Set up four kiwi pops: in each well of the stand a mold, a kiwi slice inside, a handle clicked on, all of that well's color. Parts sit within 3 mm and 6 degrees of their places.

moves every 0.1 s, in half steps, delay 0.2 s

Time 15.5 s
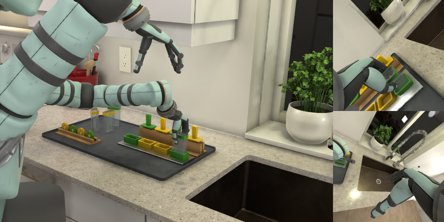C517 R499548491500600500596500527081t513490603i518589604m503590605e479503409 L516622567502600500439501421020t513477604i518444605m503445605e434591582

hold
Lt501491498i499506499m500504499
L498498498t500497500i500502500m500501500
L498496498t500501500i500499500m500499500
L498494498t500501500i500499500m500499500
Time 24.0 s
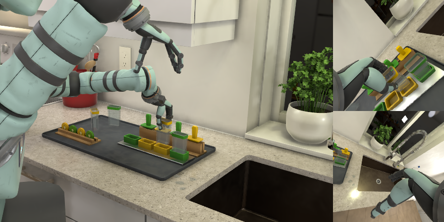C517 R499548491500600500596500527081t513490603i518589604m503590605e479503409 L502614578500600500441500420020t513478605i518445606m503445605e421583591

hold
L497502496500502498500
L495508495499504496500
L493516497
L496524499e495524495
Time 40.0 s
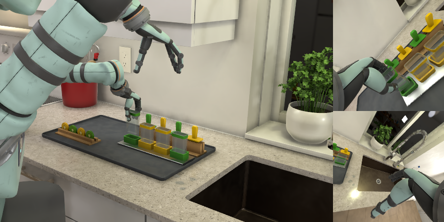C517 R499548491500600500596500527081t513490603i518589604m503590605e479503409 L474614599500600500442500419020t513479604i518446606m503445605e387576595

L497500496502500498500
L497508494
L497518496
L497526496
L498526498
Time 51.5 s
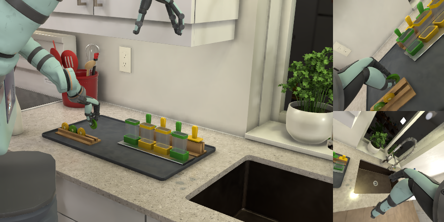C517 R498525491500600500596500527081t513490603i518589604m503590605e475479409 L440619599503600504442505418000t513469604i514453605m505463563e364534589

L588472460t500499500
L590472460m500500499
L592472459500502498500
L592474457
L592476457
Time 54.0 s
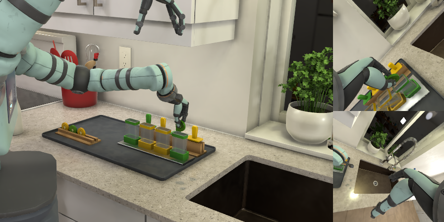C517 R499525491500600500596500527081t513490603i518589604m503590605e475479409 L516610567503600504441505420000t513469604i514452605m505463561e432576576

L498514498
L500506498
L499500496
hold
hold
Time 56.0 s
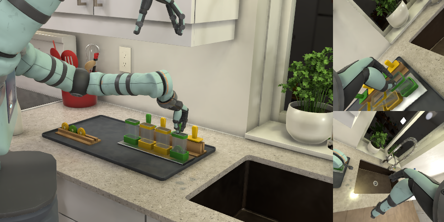C517 R499525491500600500596500527081t513490603i518589604m503590605e475479409 L516614567503600503442504419002t512472604i514450605m505463562e431577575

hold
Lt500505500i499494500
Lt500506500
L498498498i500495500
hold
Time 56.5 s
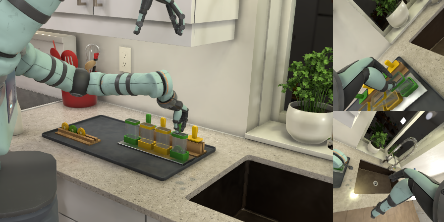C517 R499525491500600500596500527081t513490603i518589604m503590605e475479409 L516614567503600503442504419006t512474605i513447605m505463562e431577575

hold
hold
hold
L499494496
L497486496
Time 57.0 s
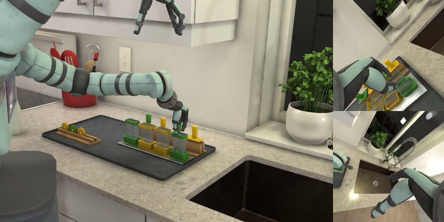C517 R499525491500600500596500527081t513490603i518589604m503590605e475479409 L516614567503600503442504419011t512478605i513444605m505463562e431577575

L496472499
L483464505
L460464515
L437472525
L417484535e429482545
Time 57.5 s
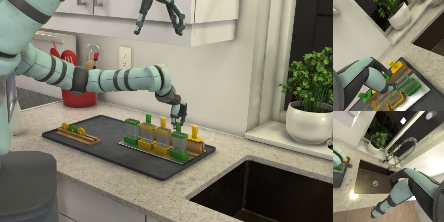C517 R499525491500600500596500527081t513490603i518589604m503590605e475479409 L513608568503600503442505419011t512478605i513444605m505463562e430576576

L406494541
L402504542
L403510539
L403514539
L404516541
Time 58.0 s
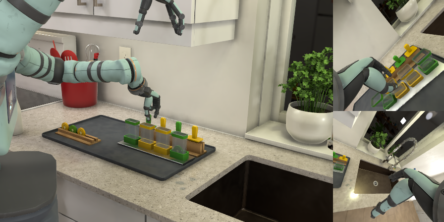C517 R499525491500600500596500527081t513490603i518589604m503590605e475479409 L490607579504600503441505419011t512478605i513444605m505463562e409571588

L406518541500498502500
L406518541
L406520541
L405520539
L405520539
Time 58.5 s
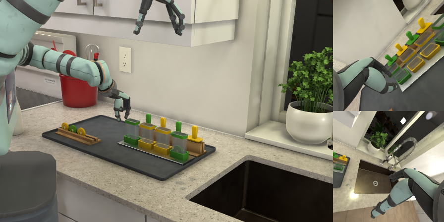C517 R499525491500600500596500527081t513490603i518589604m503590605e475479409 L463612591503600503442505419011t512478605i513444605m505463562e381557593

L413520536e483382487
L428516531502498500500e548356483
L441516521500500502500e586370481
L444518518e564424483
L441514525
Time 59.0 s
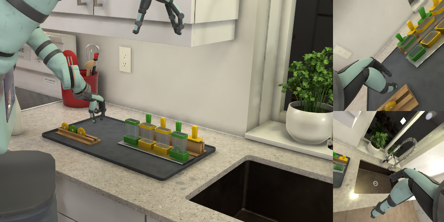C517 R498525491500600500596500527081t513490603i518589604m503590605e475479409 L441618602504600504442506419011t512478605i513444605m505463562e374524590

L440510527
L449508519
L465506510
L483500505
L494498501
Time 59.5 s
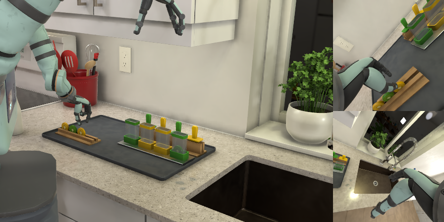C517 R498525491500600500596500527081t513490603i518589604m503590605e475479409 L426623608503600504442505419011t512478605i513444605m505463562e382513587

L500496498
hold
hold
hold
L496510499t501496500i500502500
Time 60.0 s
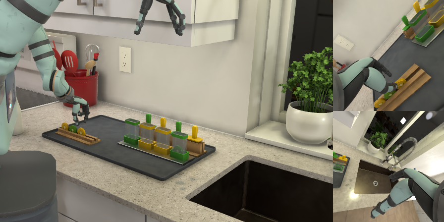C517 R499525491500600500596500527081t513490603i518589604m503590605e475479409 L425623608502600504442505419011t512478605i513444605m505463562e382513587

L498522500t501494500i500504500
L498528500
L500530498t500495500i500504500
L500522498t500495500i500504500
L500512498i500504500
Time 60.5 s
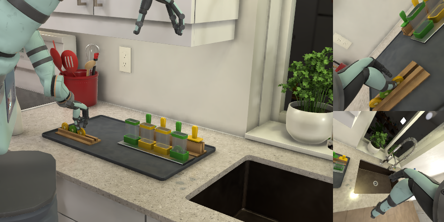C517 R499525491500600500596500527081t513490603i518589604m503590605e475479409 L425629609502600504442504419004t513472605i513447605m505463562e377519589

L499506496t500499500i500503500
L499500496t500499500i500501500m500500499
Lt500498499i500501499
hold
Li500501500m500500499
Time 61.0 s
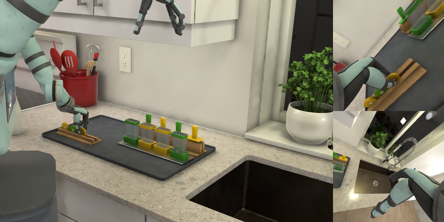C517 R499525491500600500596500527081t513490603i518589604m503590605e475479409 L425632609502600504442505419000t513469605i513451605m505463562e372526590

hold
hold
hold
hold
hold
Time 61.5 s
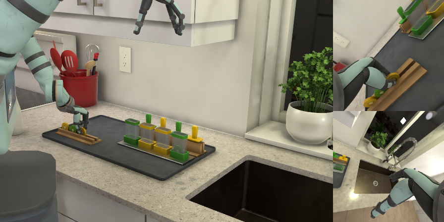C517 R499525491500600500596500527081t513490603i518589604m503590605e475479409 L425632609503600504442505419000t513468604i513451605m505463561e372526590

Le506496501
hold
hold
L498484498i500502499
L498466498
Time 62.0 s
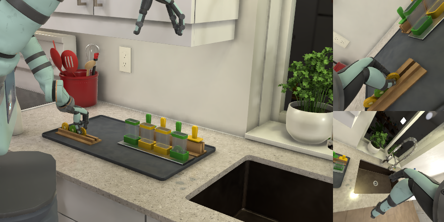C517 R499525491500600500596500527081t513490603i518589604m503590605e475479409 L425632609503600504442505419000t513468604i513451606m505463561e373526590

L505448495e526444487
L514436489i500501500e525436479
L539434481e525448481
L568440470e516472489
L585450463
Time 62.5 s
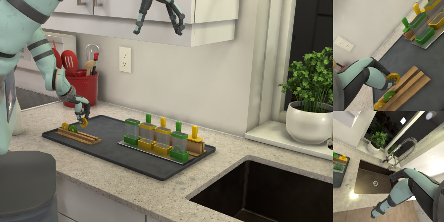C517 R499525491500600500596500527081t513490603i518589604m503590605e475479409 L430619607503600504442505419000t513469604i513451605m505463561e380511586

L592464459500502498500
L593472461
L591478464t500499500e466678538
L592484459
L597486452500500500500
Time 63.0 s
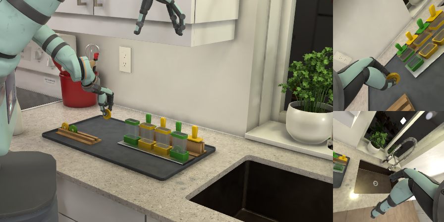C517 R499525491500600500596500527081t513490603i518589604m503590605e475479409 L455609597503600504442505419000t513469604i513451605m505463561e374535592

L600488454
L601488454
L600490454
L594490457502502498500
L583492463
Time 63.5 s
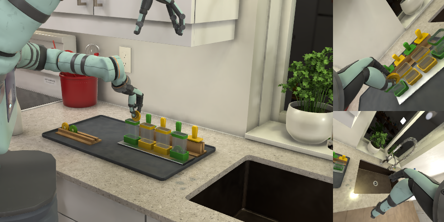C517 R499525491500600500596500527081t513490603i518589604m503590605e475479408 L481607586502600503442504419000t513469604i513451605m505463561e393561593

L568494470
L549496477500500498500
L532498484
L517498491
L504500497
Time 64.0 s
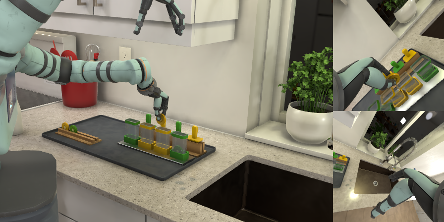C517 R499525491500600500596500527081t513490603i518589604m503590605e475479409 L500607578502600503441504419000t513469604i513451605m505463561e415571586

hold
hold
hold
hold
L497502496
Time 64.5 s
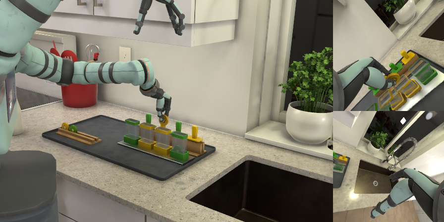C517 R499525491500600500596500527081t513490603i518589604m503590605e475479409 L502607578503600503441505419000t513469604i513451605m505463561e417571585

L497510496
L497516496
L498520498
L498518498
L498512498
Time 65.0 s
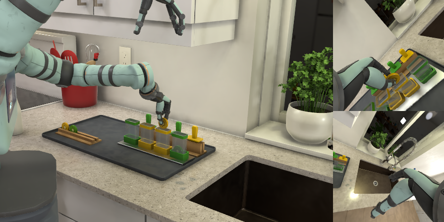C517 R499525491500600500596500527081t513490603i518589604m503590605e475479409 L502611578503600503441504419000t513469604i513451605m505463561e417573585

L498506498
hold
L499498496
hold
hold
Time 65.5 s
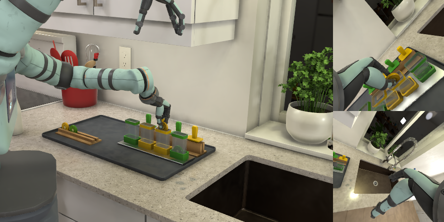C517 R499525491500600500596500527081t513490603i518589604m503590605e475479409 L502614578503600503441505419000t513469604i513451605m505463561e416574584

hold
Lt500499500i500501500
Lt500501500i500499500
hold
hold
